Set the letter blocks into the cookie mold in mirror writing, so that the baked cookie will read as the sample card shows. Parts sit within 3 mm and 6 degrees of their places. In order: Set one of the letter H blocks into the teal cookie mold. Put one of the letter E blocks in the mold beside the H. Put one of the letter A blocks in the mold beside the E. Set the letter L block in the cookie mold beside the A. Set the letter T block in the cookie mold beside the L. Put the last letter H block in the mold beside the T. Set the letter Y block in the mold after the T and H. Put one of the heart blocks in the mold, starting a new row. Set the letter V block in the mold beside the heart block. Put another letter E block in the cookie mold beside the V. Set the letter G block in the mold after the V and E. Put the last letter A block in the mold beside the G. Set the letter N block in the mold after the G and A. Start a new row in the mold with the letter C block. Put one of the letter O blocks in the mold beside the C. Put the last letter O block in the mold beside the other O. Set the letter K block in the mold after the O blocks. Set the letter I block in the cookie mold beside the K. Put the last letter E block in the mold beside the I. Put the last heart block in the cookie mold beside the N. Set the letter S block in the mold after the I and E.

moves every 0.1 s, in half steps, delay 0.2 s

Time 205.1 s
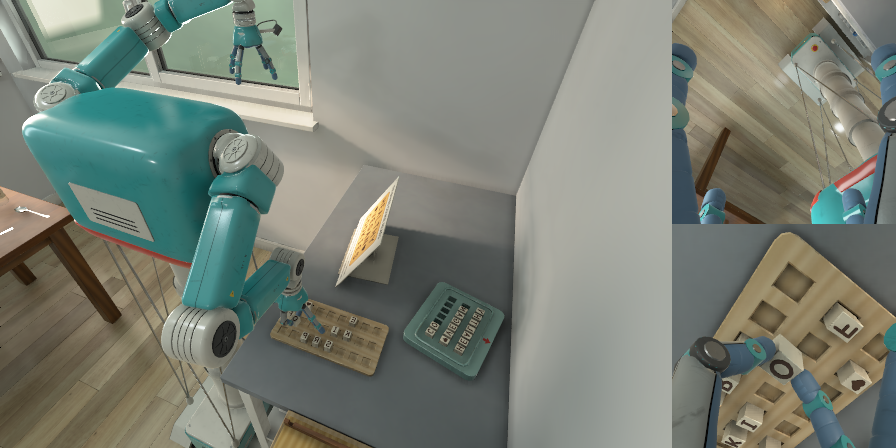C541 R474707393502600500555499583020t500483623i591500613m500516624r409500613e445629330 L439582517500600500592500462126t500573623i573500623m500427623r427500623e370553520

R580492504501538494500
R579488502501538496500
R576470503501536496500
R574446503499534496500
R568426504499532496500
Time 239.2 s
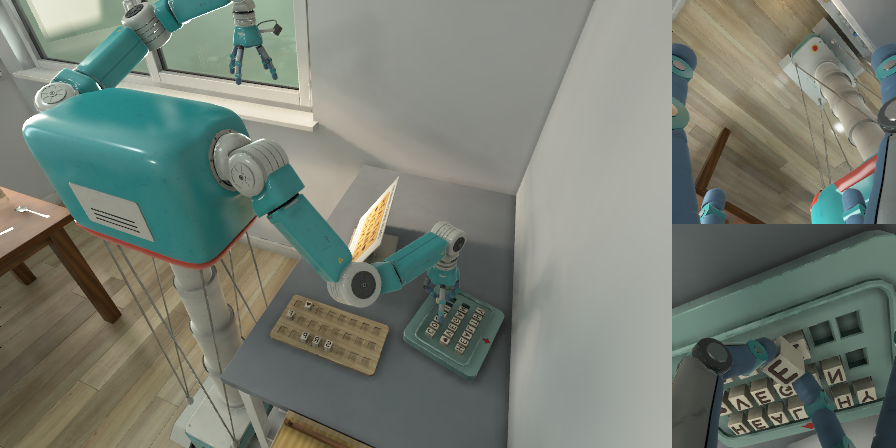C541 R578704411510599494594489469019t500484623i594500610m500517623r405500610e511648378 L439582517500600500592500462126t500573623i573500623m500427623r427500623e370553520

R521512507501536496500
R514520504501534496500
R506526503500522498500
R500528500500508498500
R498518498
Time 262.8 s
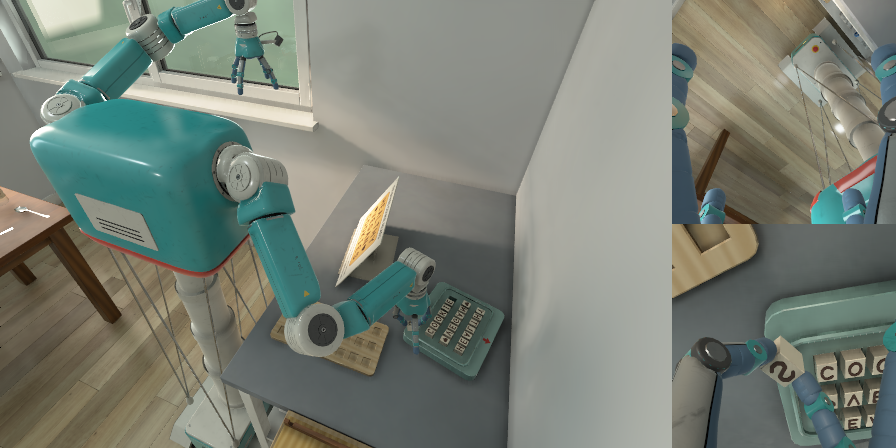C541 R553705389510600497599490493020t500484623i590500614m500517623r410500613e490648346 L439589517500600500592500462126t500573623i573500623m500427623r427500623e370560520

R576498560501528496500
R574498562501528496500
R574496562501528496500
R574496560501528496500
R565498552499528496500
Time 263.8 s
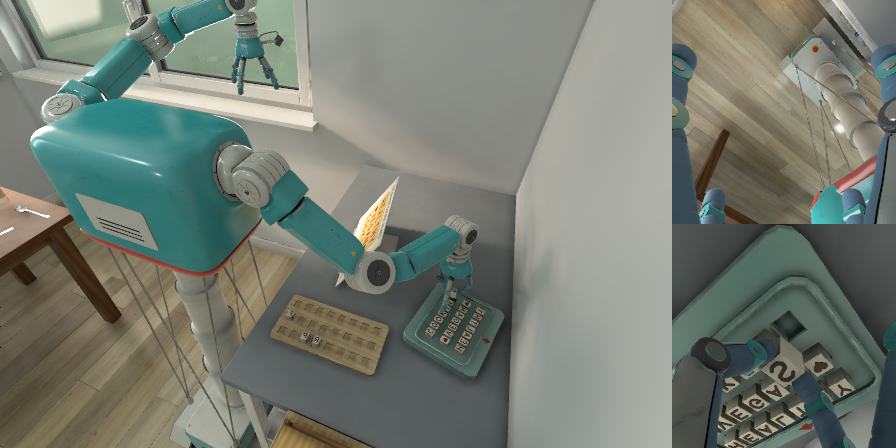C541 R588705417511599492582486445020t500484623i590500614m500517623r410500613e519651385 L439589517500600500592500462126t500573623i573500623m500427623r427500623e370560520

R498518498
hold
hold
hold
R498500498
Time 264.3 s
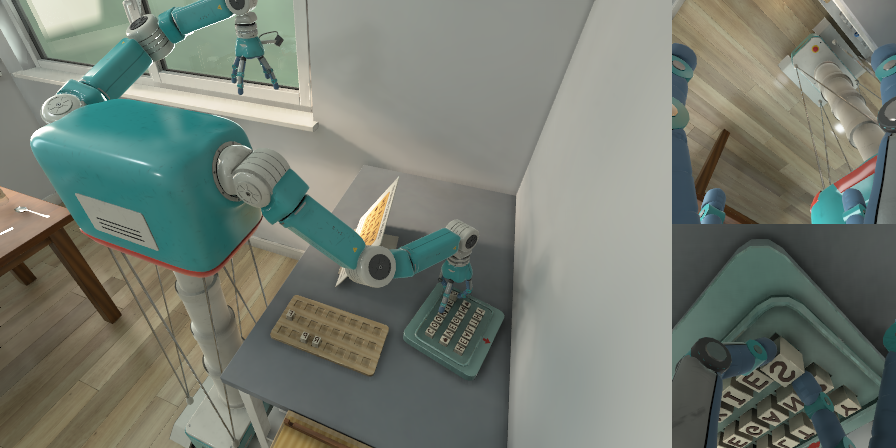C541 R589711418511599491578486439020t500484623i590500614m500517623r410500613e519651389 L439589517500600500592500462126t500573623i573500623m500427623r427500623e370560520

R499502496
R497506495
R497508495
R496506497502500502500
R498502500503500505500
R502504498510502514500
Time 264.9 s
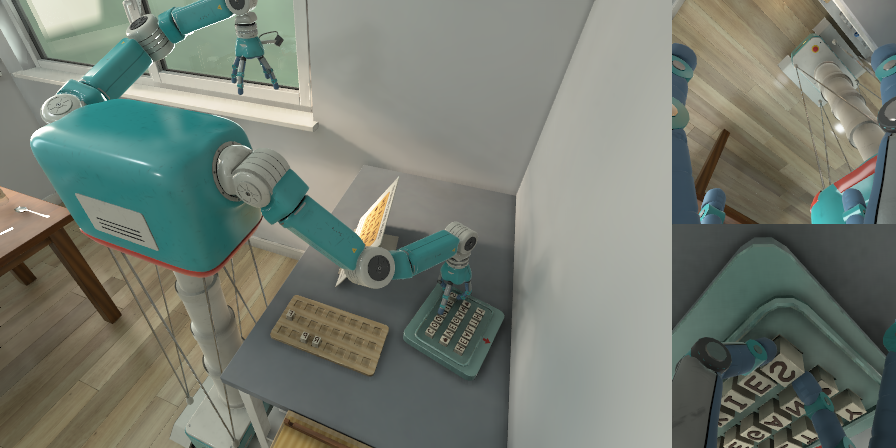C541 R589712418511599491578486439020t500484623i590500614m500517623r410500613e518652389 L439589517500600500592500462126t500573623i573500623m500427623r427500623e370560520

R507506495515502518500
R505502497512500514500
hold
R500498498
hold
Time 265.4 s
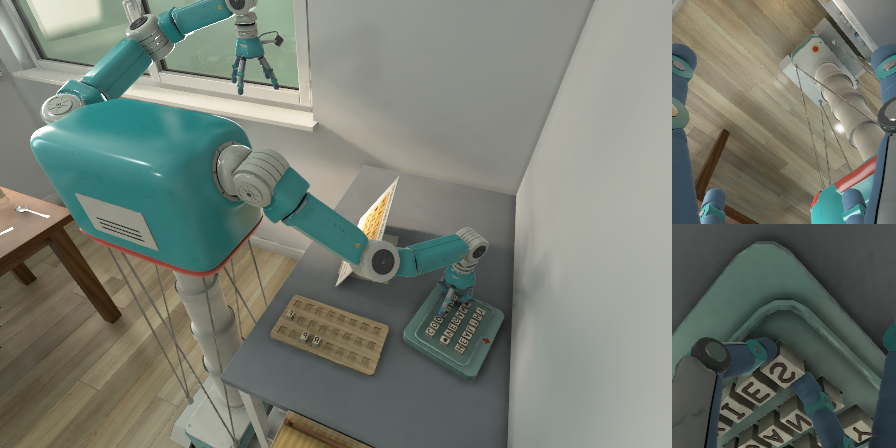C541 R589714418500600500578500438019t500484623i590500614m500517623r410500613e522649392 L439589517500600500592500462126t500573623i573500623m500427623r427500623e370560520

hold
Rt500501500i503500497m500498499r497500498
Ri501500499m500499500r499500499
Rt500499500i501500500m500501500r501500500
Rt500498500m500503500r501500501
Rt500497500m500504500
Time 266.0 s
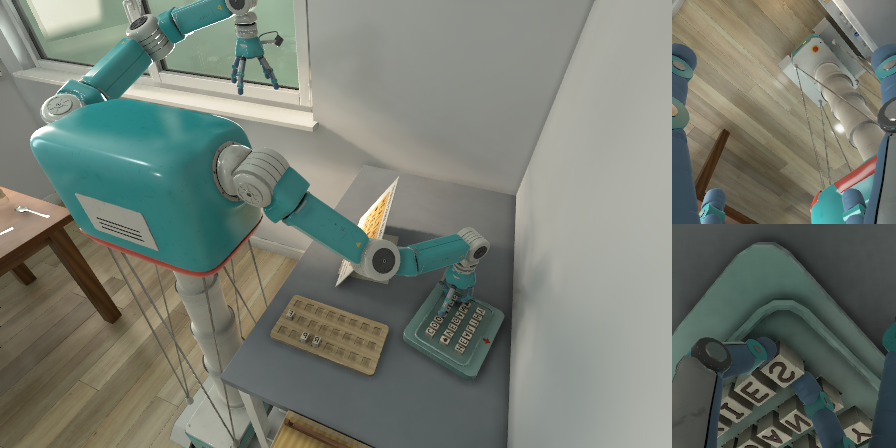C541 R589714418500600500578500438020t500484623i590500614m500517623r409500613e522649392 L439589517500600500592500462126t500573623i573500623m500427623r427500623e370560520

Ri501500500m500503500
hold
hold
R498496498m500503501
R498482498
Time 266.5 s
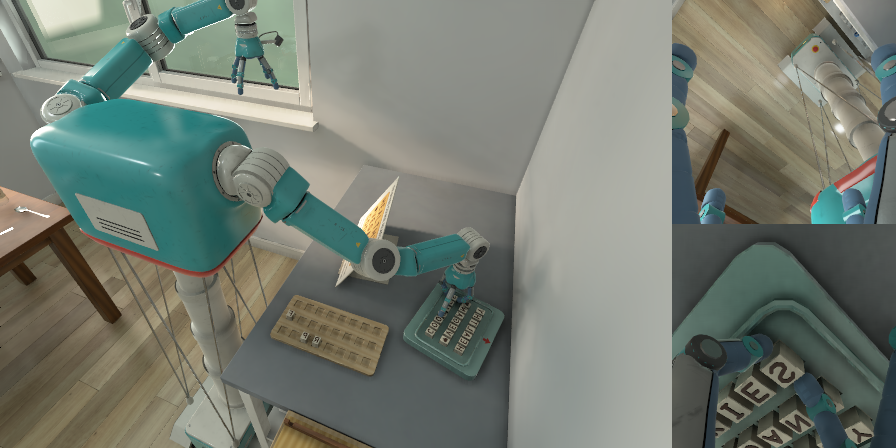C541 R589714418500600500578500438025t500481623i590500614m500519623r409500613e522649392 L439589517500600500592500462126t500573623i573500623m500427623r427500623e370560520

R498468500m500503501
R498462500t500499500i504500497m500501500r498500498
R494462499i505500496m500499500r496500497
R490454501
R484440500i504500497m500499500
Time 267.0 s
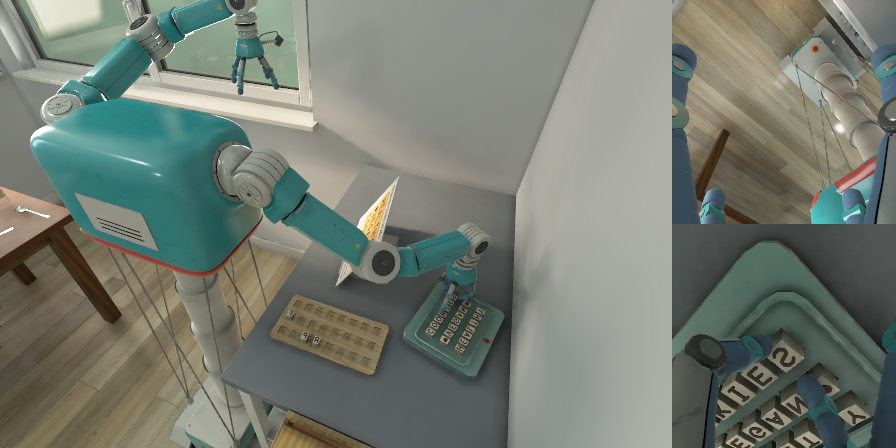C541 R589709418500600500578500438028t500481623i589500615m500522623r409500613e522648390 L439589517500600500592500462126t500573623i573500623m500427623r427500623e370560520

R480424501i504500497r497500497
R476416500r497500497
R471422502r497500497
R469434502r498500498e503486468
R472454500e503482464
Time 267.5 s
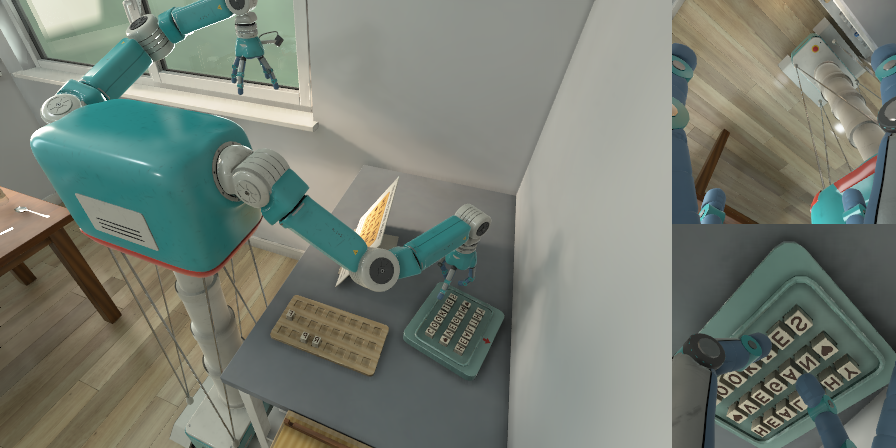C541 R584692418500600500578499438028t500480623i595500610m500521623r408500612e520648384 L439589517500600500592500462126t500573623i573500623m500427623r427500623e370560520

R476472500r496500496e503482468
R486488500e501490482
hold
R500498500
hold
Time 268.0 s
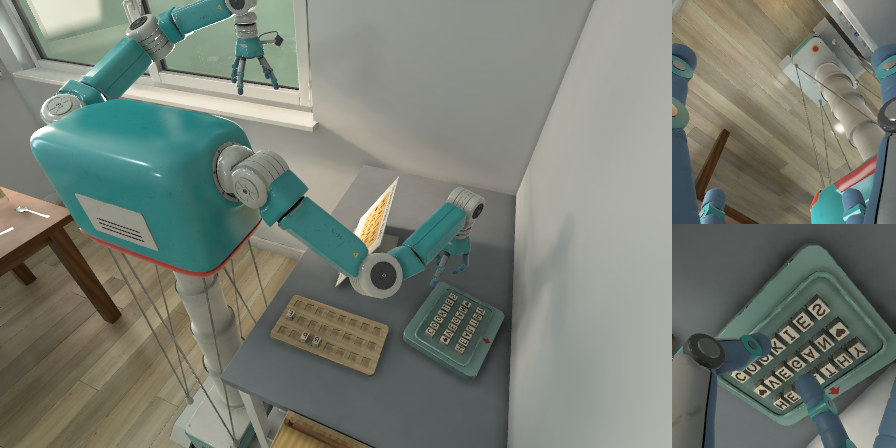C541 R578682418500600500578499438028t500480623i596500609m500521623r408500612e521645376 L439589517500600500592500462126t500573623i573500623m500427623r427500623e370560520

hold
hold
hold
hold
hold
